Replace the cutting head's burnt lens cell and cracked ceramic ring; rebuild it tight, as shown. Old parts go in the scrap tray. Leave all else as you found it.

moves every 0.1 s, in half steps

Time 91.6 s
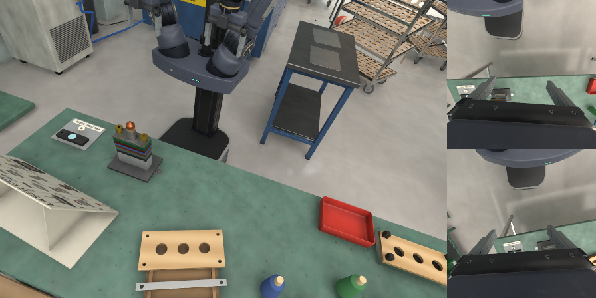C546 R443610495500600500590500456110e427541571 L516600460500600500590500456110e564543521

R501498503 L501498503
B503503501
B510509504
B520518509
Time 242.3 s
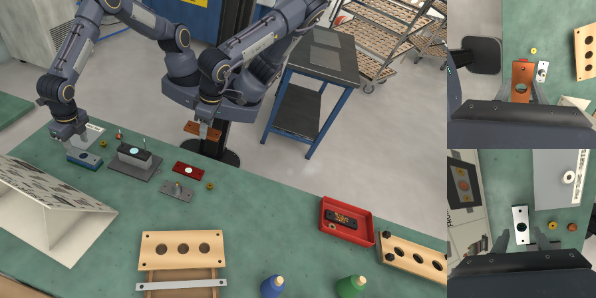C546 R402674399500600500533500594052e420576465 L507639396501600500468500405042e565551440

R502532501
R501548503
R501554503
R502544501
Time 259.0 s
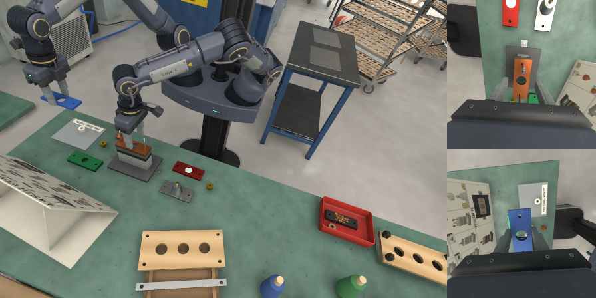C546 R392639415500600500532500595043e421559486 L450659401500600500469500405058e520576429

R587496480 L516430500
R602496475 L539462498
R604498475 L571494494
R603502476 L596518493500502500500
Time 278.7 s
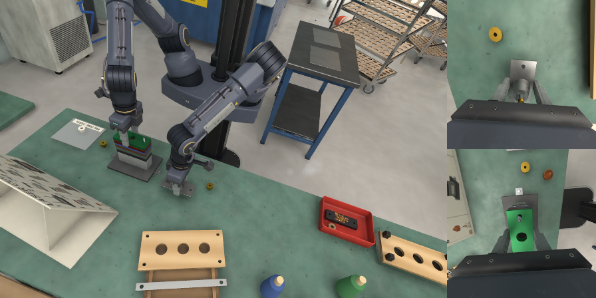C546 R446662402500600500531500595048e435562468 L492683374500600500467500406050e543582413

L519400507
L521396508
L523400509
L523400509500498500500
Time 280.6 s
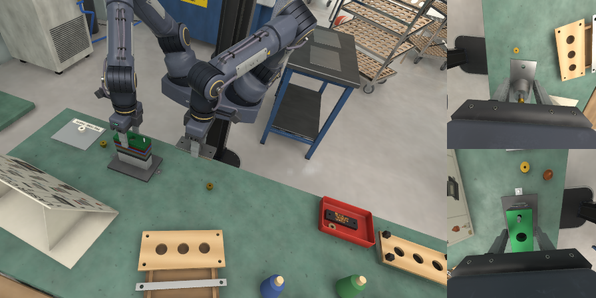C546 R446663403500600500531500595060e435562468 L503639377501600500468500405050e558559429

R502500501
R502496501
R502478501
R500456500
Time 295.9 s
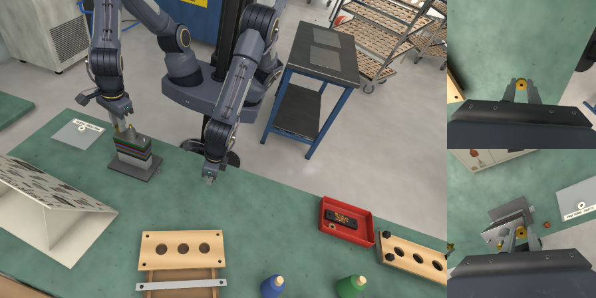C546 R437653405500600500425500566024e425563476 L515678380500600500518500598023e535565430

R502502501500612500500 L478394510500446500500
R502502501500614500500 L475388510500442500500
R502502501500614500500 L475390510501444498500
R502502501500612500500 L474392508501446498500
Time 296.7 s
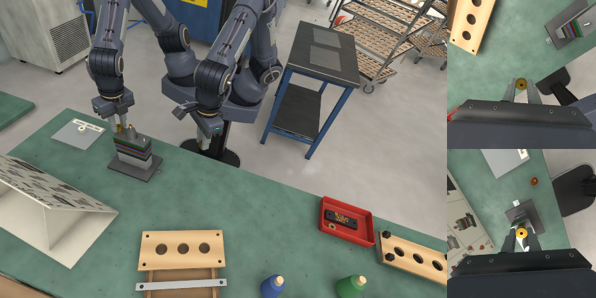C546 R437653405500600500571500570024e435558475 L505639383500600500448500586023e533551451

R502502501500612500500 L496488502500492500500
R502502501500614500500
R502502501502614501500
R502502501500614500500
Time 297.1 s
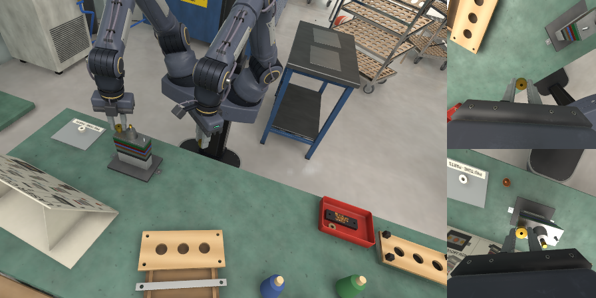C546 R437653405500600500600500497024e441556473 L505639384500600500447500585023e533551451

R502502501500614500500
R502502501500614500500
R502502501500612500500
R502502501500612500500
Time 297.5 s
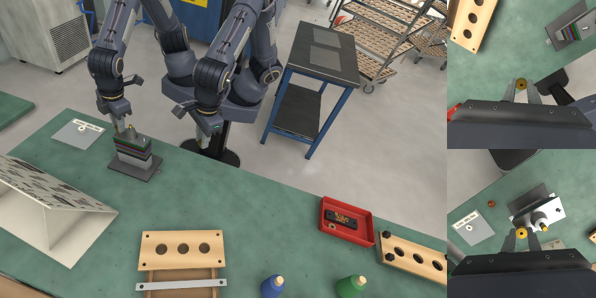C546 R437653405500600500566500424024e447554472 L505639384500600500447500585023e533551451

R502502501500614500500
R501502503500612500500
R501502503500614500500
R502500501502612501500e544502482
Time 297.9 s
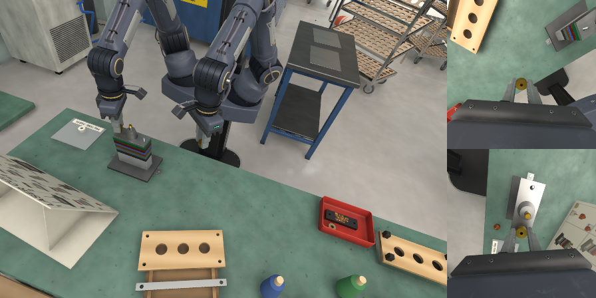C546 R437653405500600500490500401024e454554470 L505639384500600500447500585023e533551451

R502500501502612501500
R502500501500612500500
R502500501500612500500
R502500501500612500500
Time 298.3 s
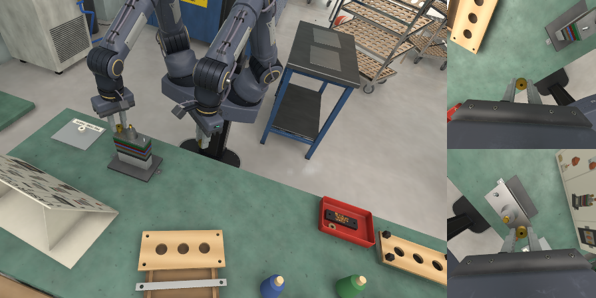C546 R437653405500600500421500439024e462554468 L505639384500600500447500585023e533551451

R502500501500610500500
R502498501500614500500
R502498501502612501500
R502498501500588500500
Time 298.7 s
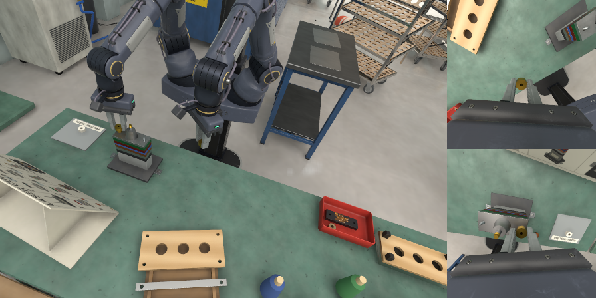C546 R437653405500600500401500515024e471556465 L505639383500600500447500585023e533551451

R502498501500544500500
hold
hold
R502498501499498502510
R502498501499500502508
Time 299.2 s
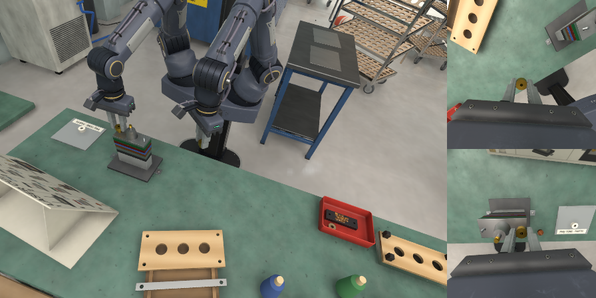C546 R437653405500600500403500525024e473557464 L505639384500600500447500585023e533551451

R502498501500500500500
hold
hold
hold
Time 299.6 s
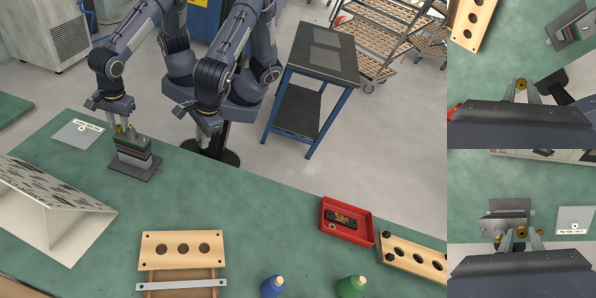C546 R437653405500600500403500526032e473557464 L505639383500600500447500585023e533551451

R501500503500492500500
R501500503500456500500
R501498503500418500500
R501498503500398500500
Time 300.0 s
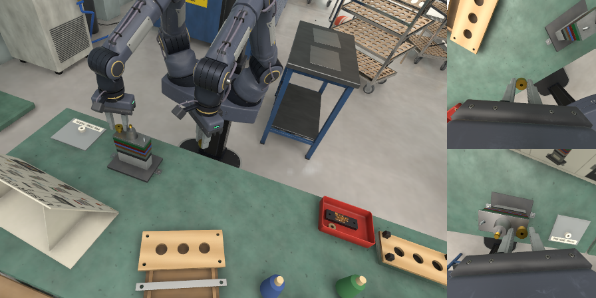C546 R437653405500600500400500495032e470556465 L505639383500600500447500585023e533551451

R501498503500396500500
R501498503500394500500
R501498503500396500500
R502498501498396499500
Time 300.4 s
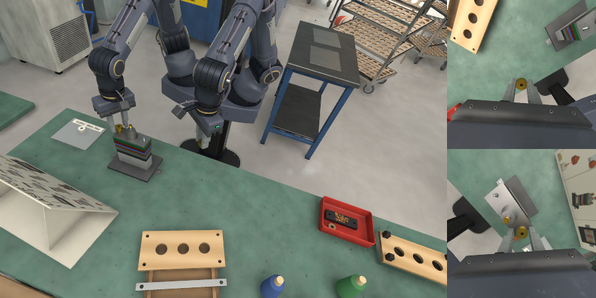C546 R437653405500600500440500420032e460553469 L505639384500600500447500585023e533551451

R500500500500394500500
R499498502500394500500
R501498503501394498500
R501498503501392498500
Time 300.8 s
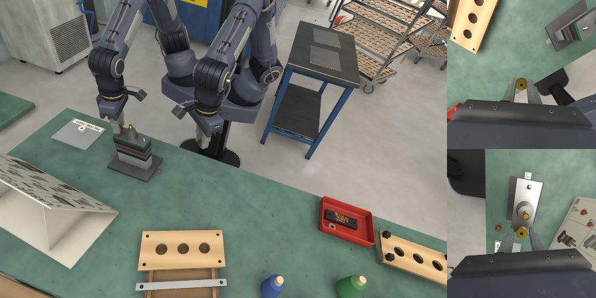C546 R437653405500600500503500400032e454553470 L505639383500600500447500585023e533551451

R502500501500392500500
R502498501500392500500
R501498503500396500500
R501498503500394500500
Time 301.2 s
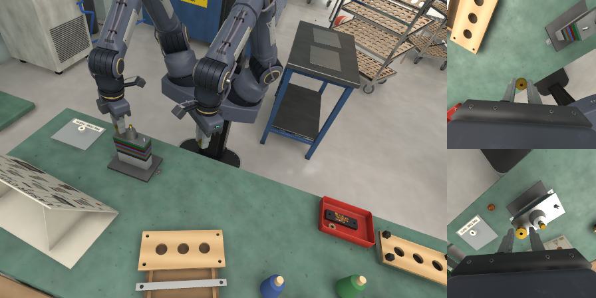C546 R437653405500600500579500439032e446554472 L505639384500600500447500585023e533551451

R502500501500394500500
R502498501500394500500
R502498501500392500500
R502498501500394500500
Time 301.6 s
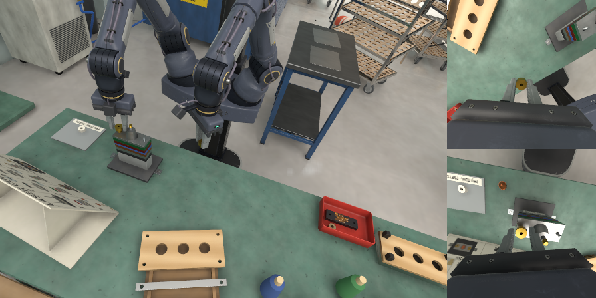C546 R437653405500600500600500503032e441555473 L505639384500600500447500585023e533551451

R502498501500394500500
R501498503500394500500
R501498503500394500500
R501500503500392500500
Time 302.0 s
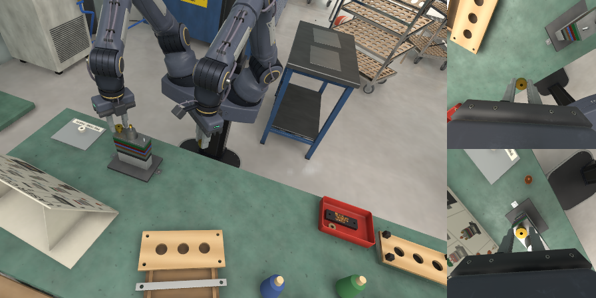C546 R437653405500600500569500572032e436557475 L505639384500600500447500585023e533551451

R502500501500394500500
R502500501501394498500
R502498501500392500500
R502498501500392500500
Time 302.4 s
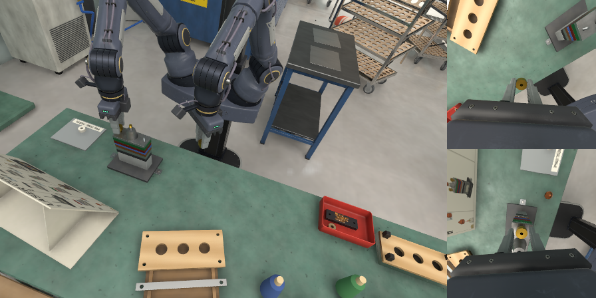C546 R437653405500600500499500600032e430559475 L505639383500600500447500585023e533551451

R501498503500400500500
R501498503500438500500
R502498501500476500500
hold
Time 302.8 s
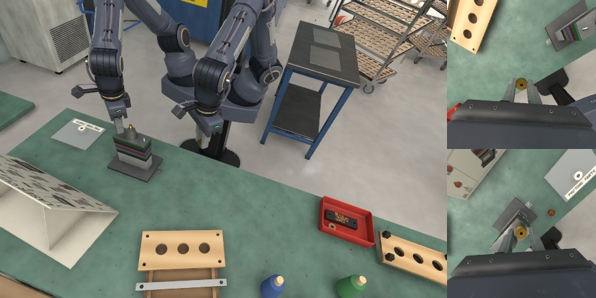C546 R437653405500600501453499588032e427561476 L505639384500600500447500585023e533551451

hold
R502500501498500499468
hold
R501498503500500500500
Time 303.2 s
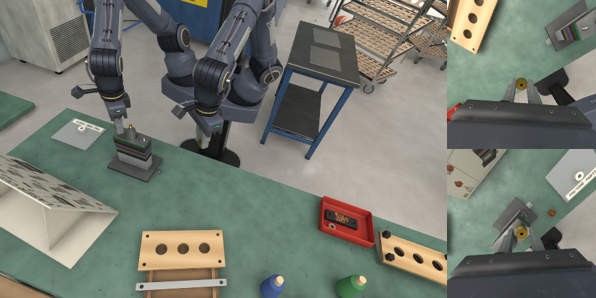C546 R437653405500600500453500588026e427561476 L505639384500600500447500585023e533551451

hold
R502498501500508500500
R502498501500544500500
R502498501500584500500
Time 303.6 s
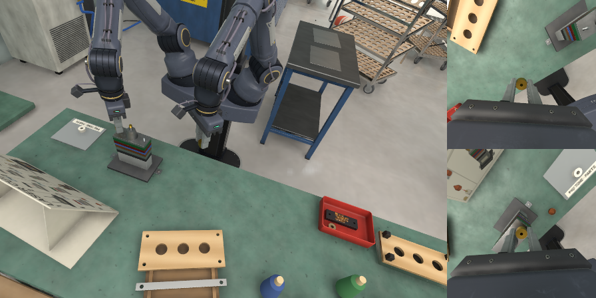C546 R437653405500600500464500593024e428561476 L505639384500600500447500585023e533551451

R502498501500606500500
R502498501502610501500
R502498501502610501500
R502498501502610501500
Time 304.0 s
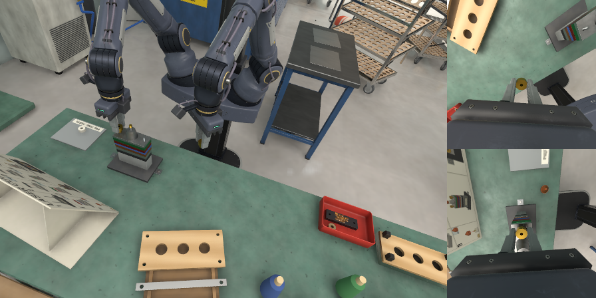C546 R437653405500600500540500591024e433558475 L505639384500600500447500585023e533551451

R502498501500610500500
R502498501500608500500
R502498501500612500500
R502498501500610500500
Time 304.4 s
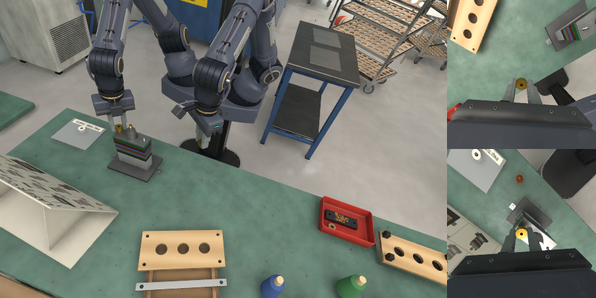C546 R437653405500600500594500535024e438556474 L505639384500600500447500585023e533551451

R502498501500610500500
R502498501500608500500
R502498501500610500500
R502498501500608500500
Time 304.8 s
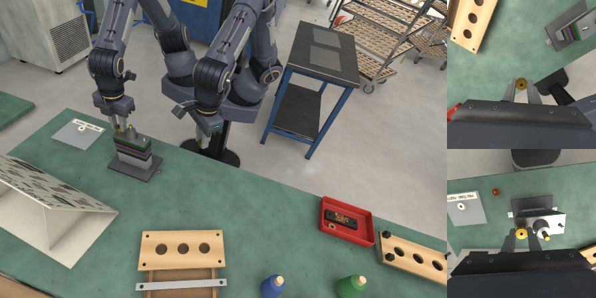C546 R437653405500600500590500457024e444554473 L505639384500600500447500585023e533551451

R502498501500610500500
R502498501502610501500
R502498501502610501500
R502498501500608500500
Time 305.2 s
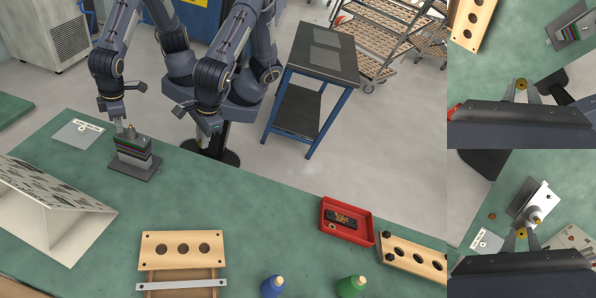C546 R437653405500600500531500405024e451554471 L505639384500600500447500585023e533551451

R502498501500608500500
R502498501500610500500
R502498501502610501500
R501498503502610501500
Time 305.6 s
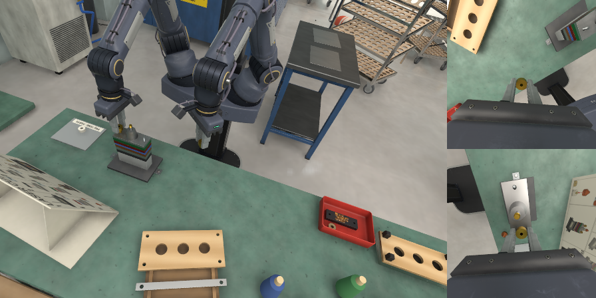C546 R437653405500600500454500411024e458554469 L505639384500600500447500585023e533551451

R501498503500608500500
R501498503500610500500
R501498503502608501500e546512481
R501498503502604501500
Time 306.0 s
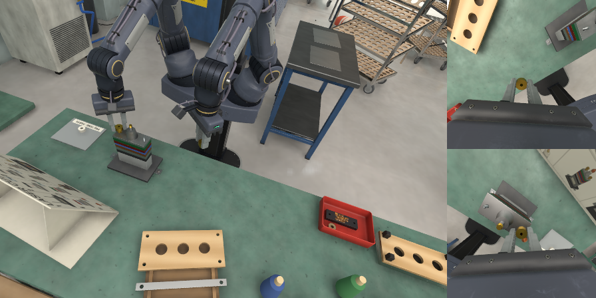C546 R437653405501600500404500471024e467555466 L505639383500600500447500585023e533551451

R501498503502566501500
L501498503
R501498503499504502500
hold
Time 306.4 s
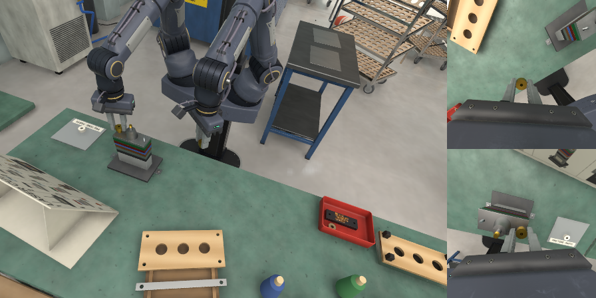C546 R437653405500600500400500500024e470556465 L505639384500600500447500585023e533551452

hold
R501498503500500500510
R501498503500500500508
hold
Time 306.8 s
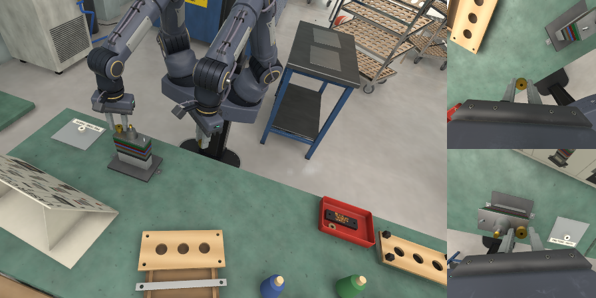C546 R437653405500600500400500500034e470556465 L505639384500600500447500585023e533551452

hold
R502498501500492500500
R502498501500454500500
R502498501500414500500
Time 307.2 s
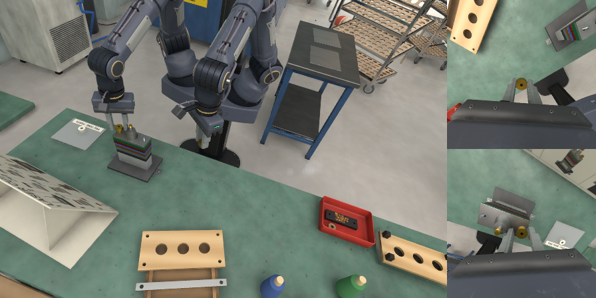C546 R437653405500600500403500478032e469555466 L505639384500600500447500585023e533551451

R499498502500394500500
R499498502500392500500
R501498503500392500500
R501498503500392500500
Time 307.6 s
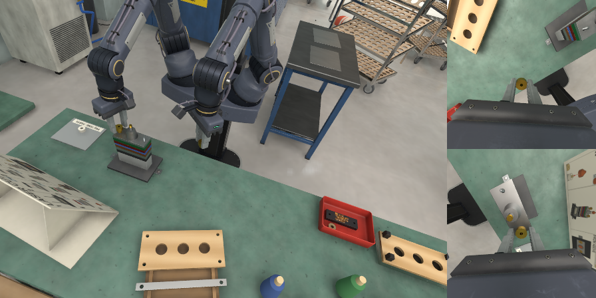C546 R437653405500600500448500415032e461554468 L505639384500600500447500585023e533551451

R501498503500394500500
R502498501500392500500
R502500501500392500500
R502498501500392500500
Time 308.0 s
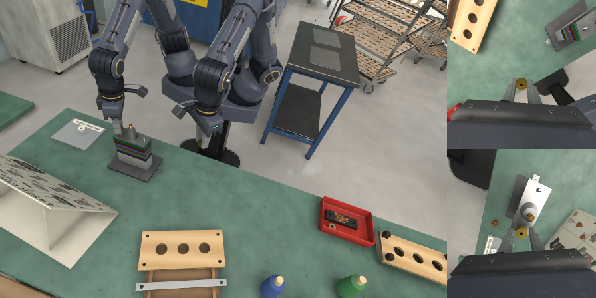C546 R437653405500600500524500403032e453554470 L505639384500600500447500585023e533551451

R501498503501392498500
R501498503501390498500
R501498503500390500500
R502498501500392500500
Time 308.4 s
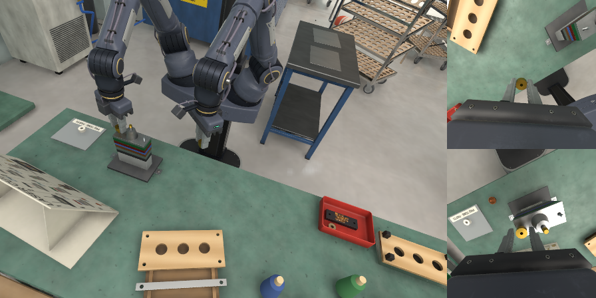C546 R437653405500600500586500449032e446554472 L505639384500600500447500585023e533551451

R502500501500390500500
R502500501500390500500
R501498503500392500500
R501498503500390500500
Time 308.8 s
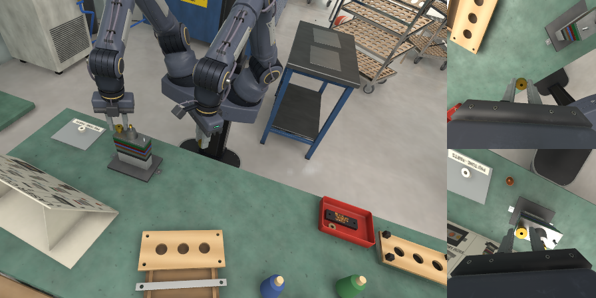C546 R437653405500600500597500526032e440556473 L505639384500600500447500585023e533551451

R502498501500390500500
R503498502501390498500
R502498501501390498500
R501500503500392500500
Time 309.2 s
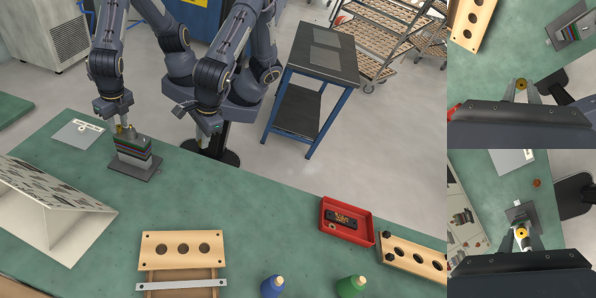C546 R437653405500600501547499588032e434558474 L505639384500600500447500585023e533551451

R501500503498392499500
R501498503498392499500
R502498501500390500500
R502498501500398500500
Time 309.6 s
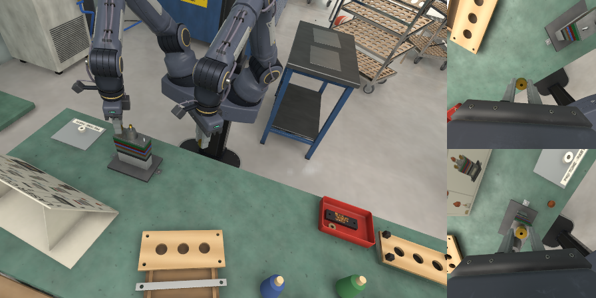C546 R437653405500600500472500596032e429560475 L505639384500600500447500585023e533551451

R502498501500434500500
hold
hold
hold
R502500501500500500468
